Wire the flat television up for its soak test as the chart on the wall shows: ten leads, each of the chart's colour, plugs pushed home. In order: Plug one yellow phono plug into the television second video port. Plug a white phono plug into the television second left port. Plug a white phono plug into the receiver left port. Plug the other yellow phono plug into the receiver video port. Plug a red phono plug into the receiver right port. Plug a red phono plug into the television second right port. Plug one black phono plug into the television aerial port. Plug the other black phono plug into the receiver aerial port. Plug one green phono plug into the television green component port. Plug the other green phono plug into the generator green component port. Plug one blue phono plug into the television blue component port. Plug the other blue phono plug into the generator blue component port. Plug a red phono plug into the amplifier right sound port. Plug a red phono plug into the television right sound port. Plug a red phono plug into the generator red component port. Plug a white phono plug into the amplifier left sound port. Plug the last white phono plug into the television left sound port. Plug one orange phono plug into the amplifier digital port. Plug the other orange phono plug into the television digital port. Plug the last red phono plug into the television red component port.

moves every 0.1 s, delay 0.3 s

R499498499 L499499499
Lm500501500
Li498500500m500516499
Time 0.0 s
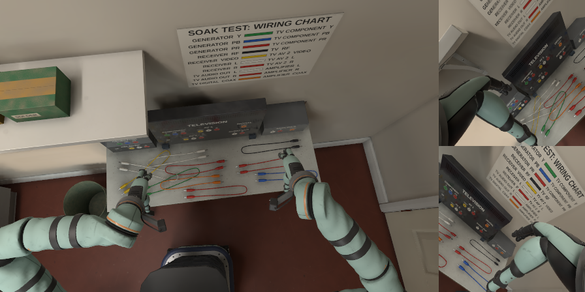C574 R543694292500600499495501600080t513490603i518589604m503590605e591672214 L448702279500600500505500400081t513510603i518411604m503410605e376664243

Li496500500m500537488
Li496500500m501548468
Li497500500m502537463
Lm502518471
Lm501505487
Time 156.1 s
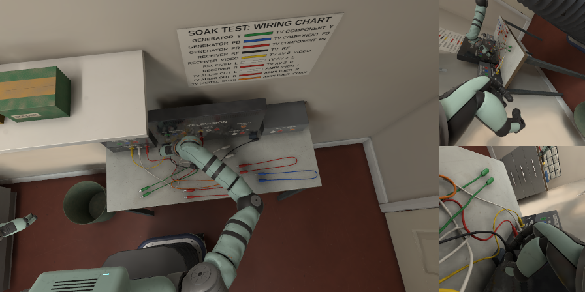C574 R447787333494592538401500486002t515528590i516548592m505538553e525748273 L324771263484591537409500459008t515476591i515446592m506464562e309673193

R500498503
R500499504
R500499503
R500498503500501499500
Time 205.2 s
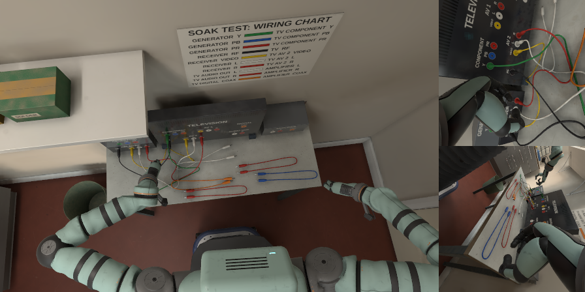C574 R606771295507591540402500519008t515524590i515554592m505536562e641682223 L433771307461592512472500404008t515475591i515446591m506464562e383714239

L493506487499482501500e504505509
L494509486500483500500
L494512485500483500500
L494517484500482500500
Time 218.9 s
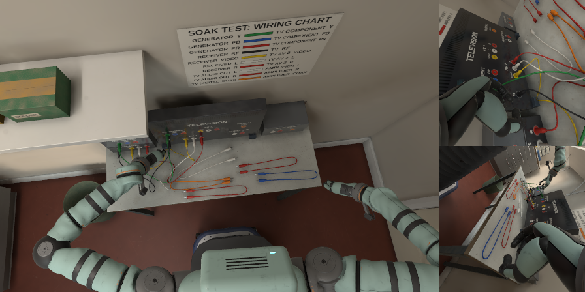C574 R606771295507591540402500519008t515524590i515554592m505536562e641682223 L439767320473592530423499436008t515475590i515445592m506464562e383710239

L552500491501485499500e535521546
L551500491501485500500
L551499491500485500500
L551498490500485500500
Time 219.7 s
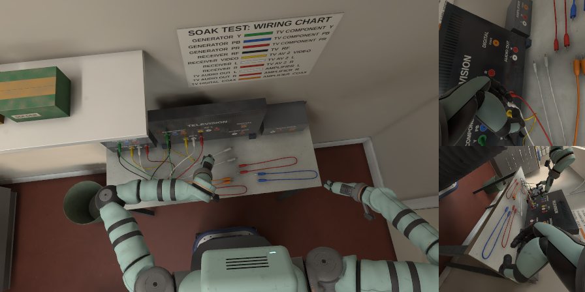C574 R606771295507591540402500519008t515524590i515554592m505536562e641682223 L485768312463591517458500409008t515475590i515445592m506464562e413727275

L531522493501483500500
L523526494500483499500
L517528496500484499500
L512524497501488499500
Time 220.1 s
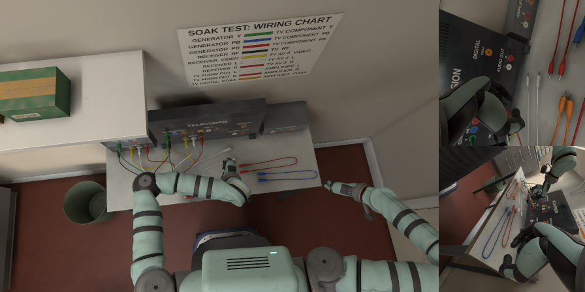C574 R607771295507591540402500519008t515524590i515554592m505536562e641682223 L504775309459591507483500401008t515475590i515445592m506464562e441728286

L508517497501491499500
L503508498
hold
hold
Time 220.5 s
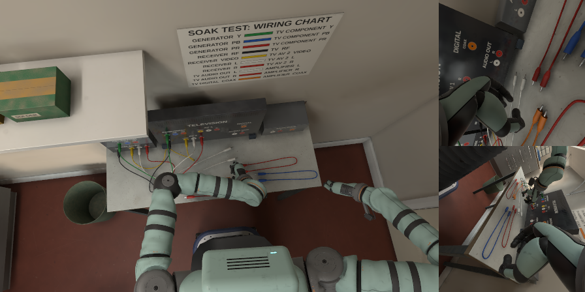C574 R607771295507591540402500519008t515524590i515554592m505536562e641682223 L512786307459591498505500400008t515475590i515445592m506464562e456731287

hold
B500499500
B500491500
B500476500
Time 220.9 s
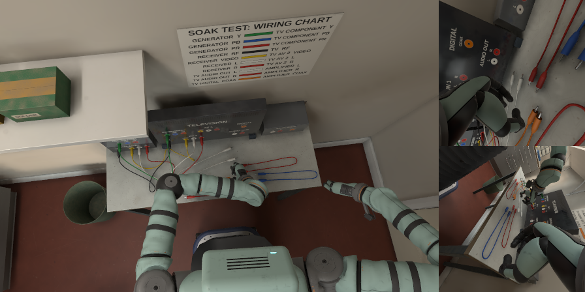C574 R606771295507591540402500519008t515524590i515554592m505536562e641682223 L512788307459591497507500400008t515475590i515445592m506464562e458732286

L503499499 B500462500
B500453500
B501450500
B501453500
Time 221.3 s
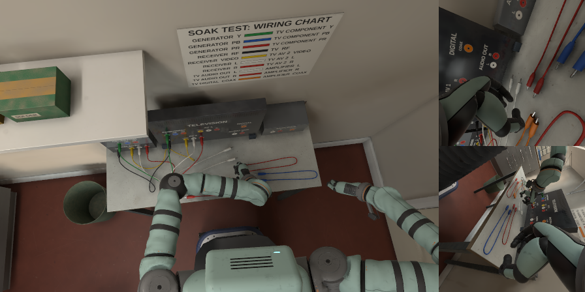C574 R612770296508591540402501519008t515524590i515554592m505536562e646682223 L518788308460592497507500400008t515475590i515445592m506464562e463732287

B500463500
B500477500
hold
hold
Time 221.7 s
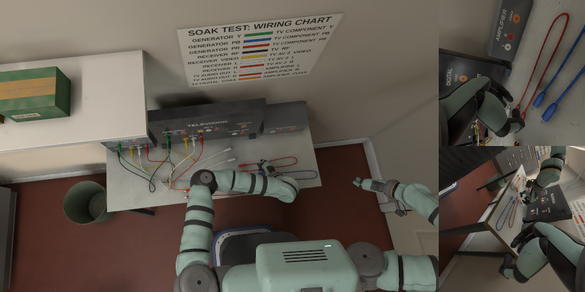C574 R636772299507591540402499519008t515524590i515554592m505536562e667682226 L541788311459591497507500400008t515475590i515445592m506464562e484732289

hold
hold
hold
hold
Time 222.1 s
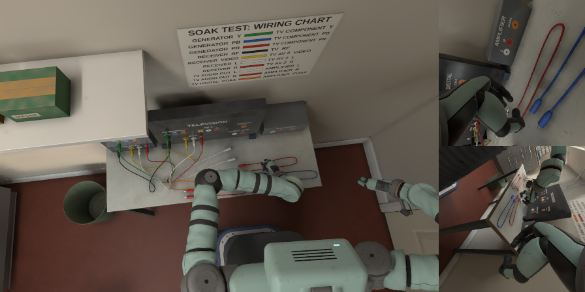C574 R637770299508591540402500519008t515524590i515554592m505536562e672682226 L543788311460591497507500400008t515475590i515445592m506464562e489732290

hold
hold
hold
hold
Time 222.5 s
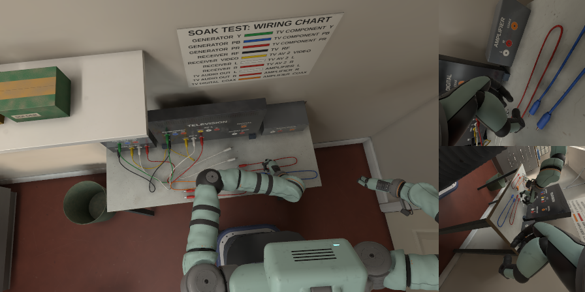C574 R638771299507591540402499519008t515524590i515554592m505536562e672682226 L544788311459591497507500400008t515475590i515445592m506464562e490732290

L499503499
L498506499
L498504499
hold
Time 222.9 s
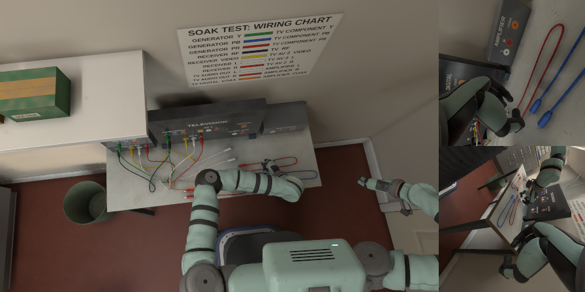C574 R638771299507591540402500519008t515524590i515554592m505536562e672682226 L544788311459591497507500400008t515475590i515445592m506464562e490732290

hold
hold
L511502499500501500500
L522506499500502500500
L525510499500502499500
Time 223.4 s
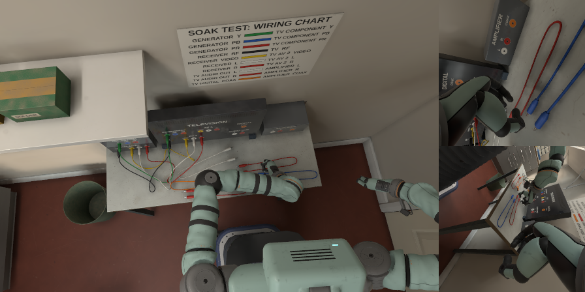C574 R638771299507591540402500519008t515524590i515554592m505536562e672682226 L543790311459591497507500400008t515475590i515445592m506464562e489734289

L521514500500502499500
L509516499
L497515498
L489508498
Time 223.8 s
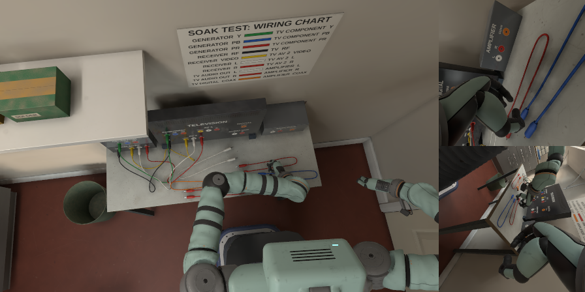C574 R638771299507591540402500519008t515524590i515554592m505536562e672682226 L551793311459591497505500400008t515475590i515445592m506464562e497737288

L485502498
L483499499
L484498499
L485498501
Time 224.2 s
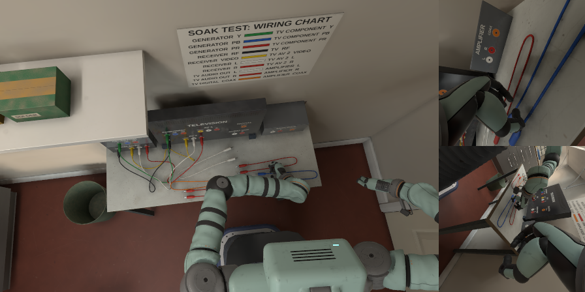C574 R638771299507591540402500519008t515524590i515554592m505536562e672682226 L552800311459591498504500400008t515475590i515445592m506464562e497741286

L487499504
L492499508
L497500512
L499503509
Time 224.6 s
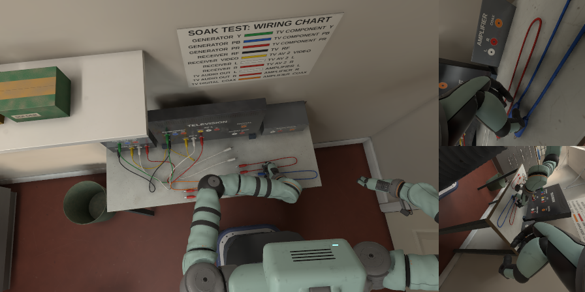C574 R638771299507591540402500519008t515524590i515554592m505536562e672682226 L545800311460592498504500400008t515475590i515445592m506464562e491740287

L500506504
L499504501
hold
L499501499
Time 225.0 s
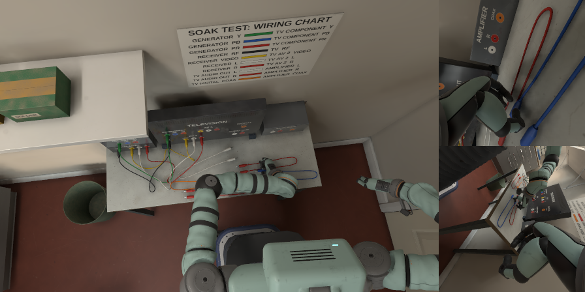C574 R638771299507591540402500519008t515524590i515554592m505536562e672682226 L543801316459591498504500400008t515476590i515445592m506464562e489740287

Lt500498500i500502500
Lt500495501i500504501
hold
Li500504501
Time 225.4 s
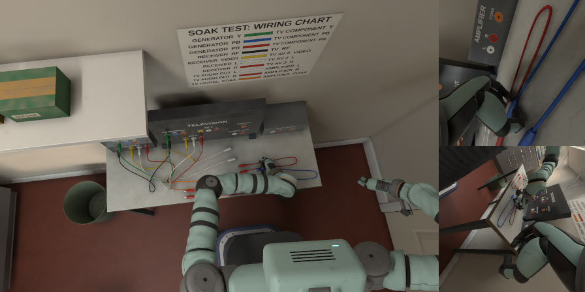C574 R638771299507591540402500519008t515524590i515554592m505536562e672682226 L543802316460591498504500400008t515476590i515446591m506464562e489741287

Li500505500
Lt501504500i501505500
Li501505500
Lt501499499i501502499
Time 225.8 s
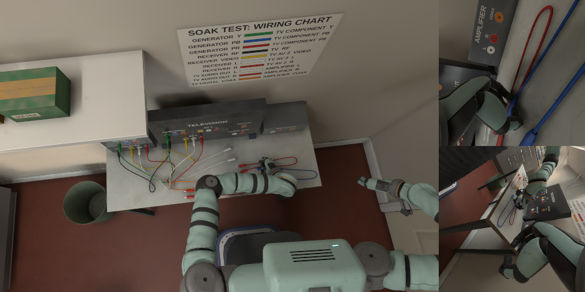C574 R638771299507591540402500519008t515524590i515554592m505536562e672682226 L543802317460591498504500400003t514472591i515448592m506464562e490741287

Lt501494498i501504498m500500498
Lt501490496i501506496m500500497
L499500498i501507497
L499492498m500500497
